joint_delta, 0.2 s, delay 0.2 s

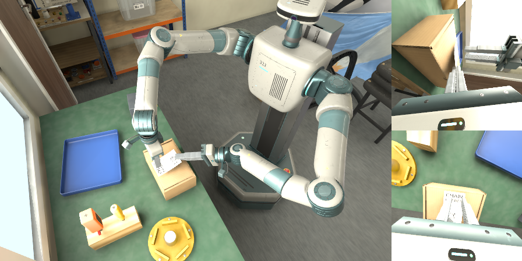R joints 111 15 -121 72 -63 74 61, 716 -104 931, -1 -1 -100, -23 -97 1, 30. L joints 83 33 -109 121 -13 -41 18, 627 -67 910, 63 -74 -25, 30 -7 95, 0. Torso joints 623. Base. Camera 951 411 1815, -41 -46 -78, -74 68 -1

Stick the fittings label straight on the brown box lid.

R471491492500482467510500 L498500499499496500501499 B500500500
